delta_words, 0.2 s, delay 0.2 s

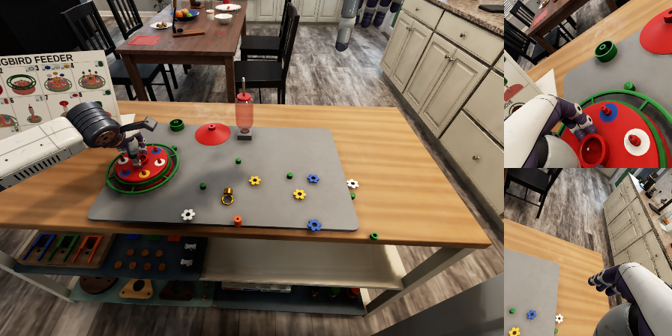R 139 100 364, 0 100 0, 46 0 89, 96, tips 15 -12 123, 21 106 124, 4 106 125, -13 107 122, -28 104 102. L -330 478 498, 0 100 0, 22 0 -98, 35, tips 15 -22 124, 24 -72 125, 6 -72 125, -10 -40 62, -21 -40 55. Base. Head 2 46. Camera 543, 0 72 69, 100 0 0

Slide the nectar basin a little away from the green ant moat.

R up 1 near 1 L right 9 near 25 tipaway 0 close 16t502478494i498514497m499513496r500499496l500499497 B500500500
